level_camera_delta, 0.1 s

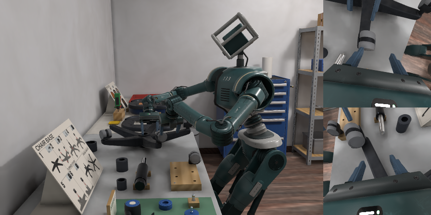R -75 458 1591, 5 73 -68, -100 -2 -9, 70. L 29 419 1471, -10 82 57, 97 -3 23, 75. Base. Camera 1326, -1 20 98, 100 3 0

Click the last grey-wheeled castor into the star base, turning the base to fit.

R475496531499531499500 L545521469499511502497 B500500500
